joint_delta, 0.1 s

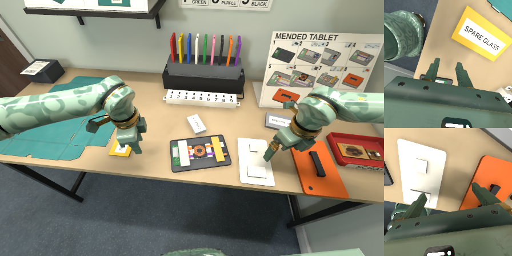R joints 106 65 -122 117 -122 77 15, 410 -324 57, 1 0 -100, 28 -96 1, 110. L joints 84 37 -91 105 -134 100 131, 465 149 71, 1 -1 -100, 100 6 1, 40. Torso joints 304. Base. Head -4 52. Camera 155 -6 534, 62 -5 -78, -7 -100 0

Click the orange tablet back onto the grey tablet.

R531558466498502498254500 E500500
